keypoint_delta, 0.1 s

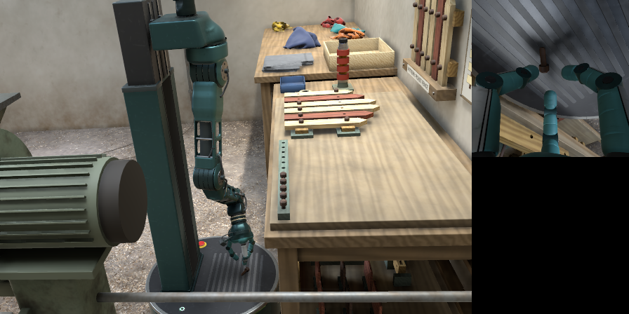R -69 1088 1434, 0 100 0, -23 0 97, 35, tips 0 -26 153, 22 13 152, -22 13 153. Base. Camera 1401, -4 42 91, 100 9 0

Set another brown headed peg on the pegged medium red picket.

R511511496506499497496499503t500500500i500501500m500500500 B500500500
